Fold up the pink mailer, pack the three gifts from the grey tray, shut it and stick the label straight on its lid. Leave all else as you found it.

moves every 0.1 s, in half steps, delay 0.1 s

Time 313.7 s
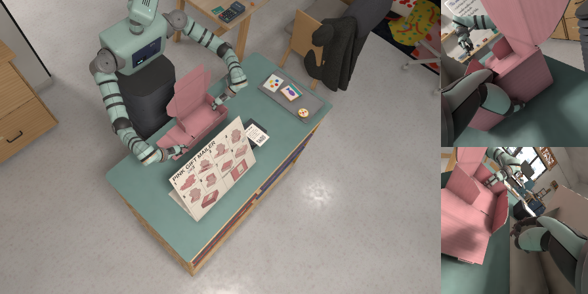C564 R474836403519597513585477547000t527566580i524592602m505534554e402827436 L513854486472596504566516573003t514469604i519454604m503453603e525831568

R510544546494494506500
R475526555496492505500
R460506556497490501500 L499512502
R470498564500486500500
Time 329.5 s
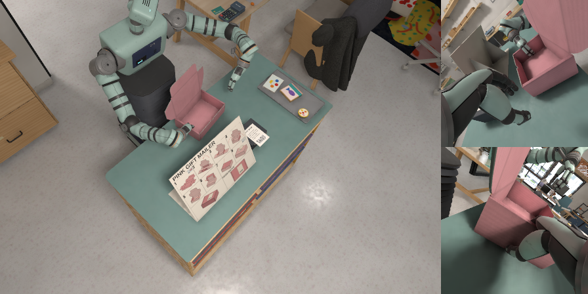C564 R477854446494596527567484573005t513537603i518553604m503556604e408843449 L534823498487599498538507592043t512489604i518433605m504433605e534811583

R485502501t503520490i499485495m501495499 L492494491500504500500
R473502499i499484494m501495498 L486494485500508500500
R463502498 L482496477500510500500
R458502499501504503500 L480498470501512498500
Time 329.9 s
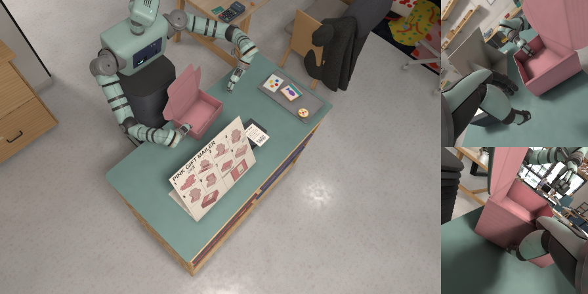C564 R473854446493596527567484573004t513537603i517553605m504556604e405844447 L533822495487599498542507590043t512489604i518433605m504433605e534811581

R456502498501508503500e465516503 L479498468501514498500
R458502499502510501500 L480496470500512500500
R463504498502510501500 L484498473500510500500
R471502499502508501500 L487500481498508499500
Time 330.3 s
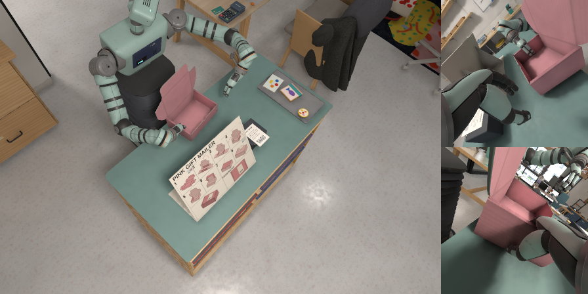C564 R465854445495596527571484568004t512537603i517553605m504556604e397847447 L529822489487599500550507586043t512489604i518433605m504433605e533810573

R481502500 L491498489498506499500
R489502501501502503500 L496498494
L496498499
hold
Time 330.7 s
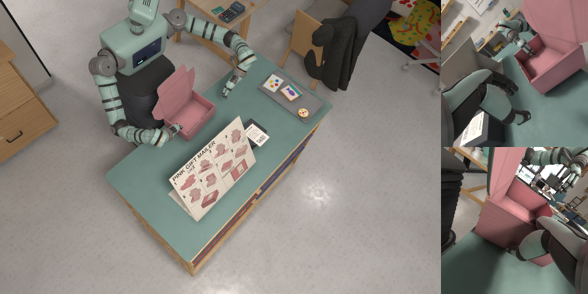C564 R462854445495596528573484566004t512537603i517553605m504556604e393849447 L528822486487599499554507584043t512489604i518433605m504433605e532810569

hold
hold
B501506498
B504516496
B506528492
